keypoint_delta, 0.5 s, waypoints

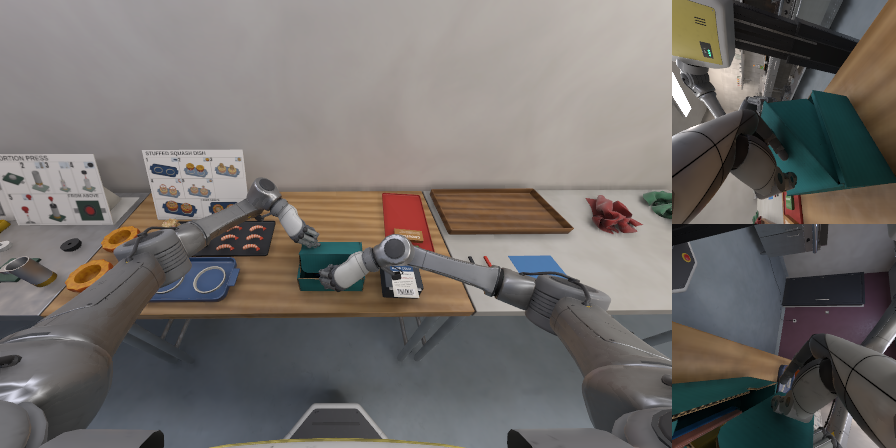R -26 599 364, -57 64 51, -67 0 -74, 10, tips 16 32 134, 16 69 135, 7 47 80, -11 43 71. L -71 590 492, 66 73 16, -35 12 93, 10, tips 15 -32 134, 16 -69 135, 7 -47 80, -11 -43 71. Base. Head 0 46. Camera 1624, 0 72 69, 100 0 0

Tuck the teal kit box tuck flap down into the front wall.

R500517494506500505497501496t499494501i500500500m500500500r500500500 L499512486500496516502499506t500500500i500498501m500500500r500500499 B500500500 E500500
